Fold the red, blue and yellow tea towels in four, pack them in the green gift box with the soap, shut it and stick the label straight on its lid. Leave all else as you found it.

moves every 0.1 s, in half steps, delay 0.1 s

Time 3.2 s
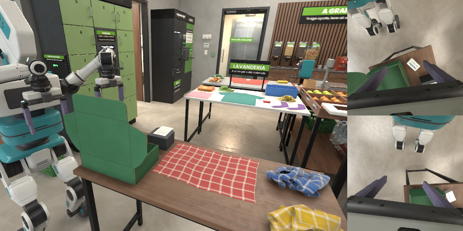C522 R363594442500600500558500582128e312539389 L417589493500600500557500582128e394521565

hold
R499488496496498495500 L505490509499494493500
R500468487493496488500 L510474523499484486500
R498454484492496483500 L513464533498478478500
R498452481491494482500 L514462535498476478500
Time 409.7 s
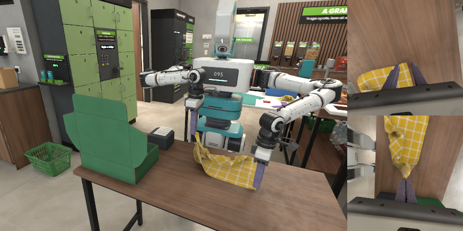C522 R525600447500600499460499408002e468547494 L586632401499600499449499414040e651543431

L491536505500490500500
L497524502500496500500
L500508500500498500500
hold
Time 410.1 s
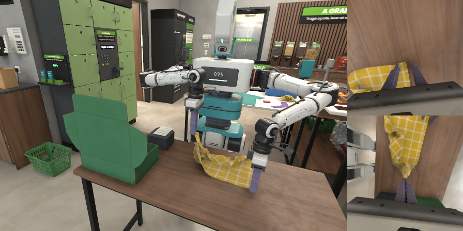C522 R525600447500600499460499408002e468547494 L584638401500600500454499411040e650545430

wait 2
L500502500
L500504500
L500506500
hold
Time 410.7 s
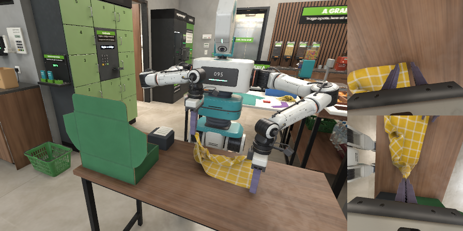C522 R525600447500600499460499408002e468547494 L584638401500600499454499411040e650546430

L500504500
hold
L500502500
L500502500
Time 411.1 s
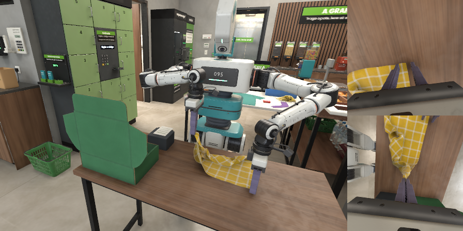C522 R525600447500600499460499408002e468547494 L584639401500600499454499411040e649546430

L500504500
L500504500500500500494
hold
L500504500
hold
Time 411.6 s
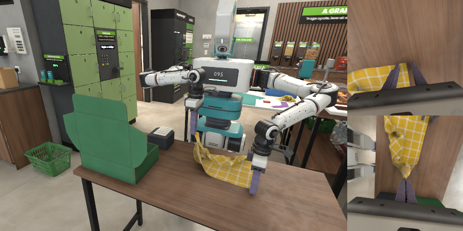C522 R525600447500600499460499408002e468547494 L584639401500600499454499411040e649546430

hold
L500504500
L500504500500500500494
L499504498
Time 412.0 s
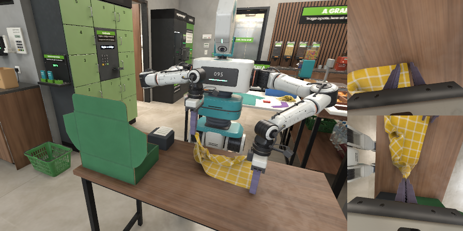C522 R525600447500600499460499408002e468547494 L584639401500600500454499411034e649546430

L498506497498500501494
L499504496
L500504497500500500495
L499506496
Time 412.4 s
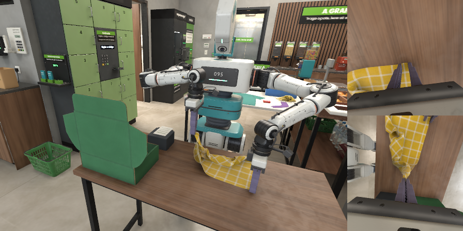C522 R525600447500600499460499408002e468547494 L584639401499600499454499411018e649547430

L499506496500500500493
L499506496
L499506496500500500496
hold
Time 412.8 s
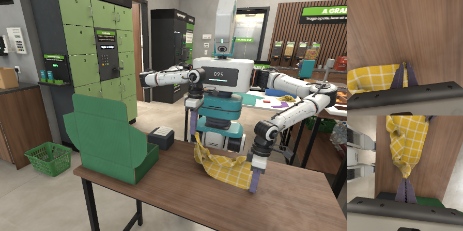C522 R525600447500600499460499408002e468547494 L584639400499600500454500411006e648547430

L499506496498500501495
L501506494
hold
L501506494
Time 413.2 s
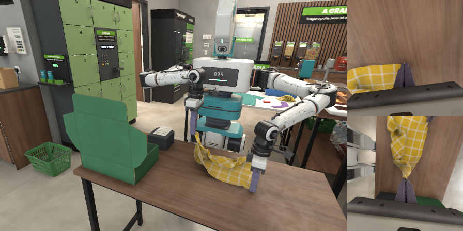C522 R525600447500600499460499408002e468547494 L583639400499600500454499411002e648547430

hold
hold
L502506499499500498500
hold
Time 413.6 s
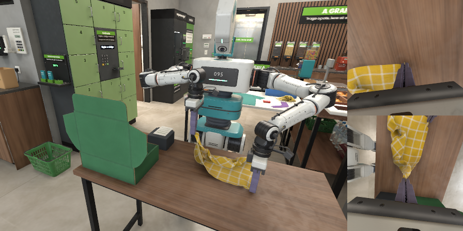C522 R525600447500600499460499408002e468547494 L583639399499600500454499411002e648547430

hold
hold
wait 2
R498494501 L504488502
R494486502 L508472507500498500500
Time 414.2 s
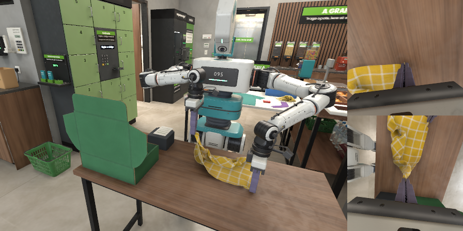C522 R525600447500600499460499408002e468547494 L583639399499600499454499411002e648547430

R492482503e494480502 L509462508
R492482503503498500500e496474501 L509458508502498499500
R494484502e495476504 L506458508e506484501
R492484503e494476505 L506458508502498499500e509480505
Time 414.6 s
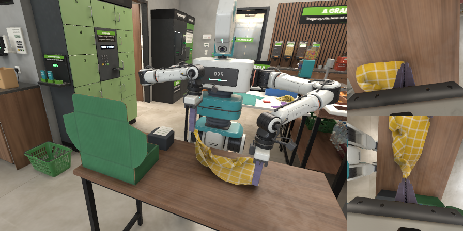C522 R523596448500600500461500408002e467543495 L585631401500600500455499411002e651543430

R490476510e489476511 L512448516
R488464514e487466515 L516430520500498500500
R487458515e486456518 L518424524
R485460517e486452521 L518424524502498499500
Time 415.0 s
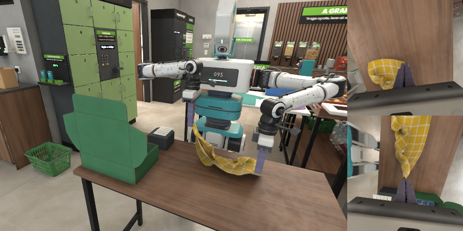C522 R521589451500600500461500408002e464534498 L588615405500600499456499410002e657537433

R484462515e487452523 L516424523502496499500
R484462515e488454524 L516426523
R487460515e492458522 L517426522
R487460515e493464521 L517426522500498500500
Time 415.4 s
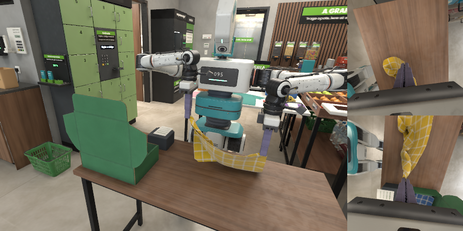C522 R517580454500600500461500408002e462524503 L592598410500600500458500409002e663531437

R488464514e495466519 L516432520
R490466510e498464520 L515438519502498499500
R492466509e500458523 L515440519
R493466511e502462522 L514440517
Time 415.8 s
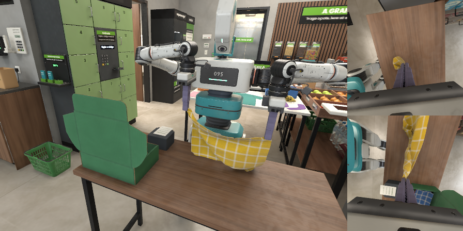C522 R515573457500600500461500408002e461518507 L595586414500600500459500409002e665527439

R491466512e500470520 L514440517
R491468512e500470520 L514440517
R490468510500502500500e502468522 L515440519500498500500
R490466510e502472519 L515440519
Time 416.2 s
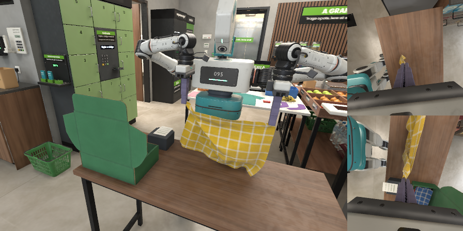C522 R514566459500600500461500408002e462510511 L598572418500600500459500409002e667523441

R491466512e503472520 L514440517
R493470511e506470521 L512444516
R497482505e505480513 L509466511
hold
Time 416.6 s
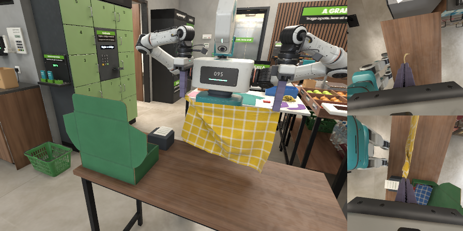C522 R512559461500600500460500408002e462503517 L601559423500600500460500408002e668518444

R500500500
hold
hold
hold
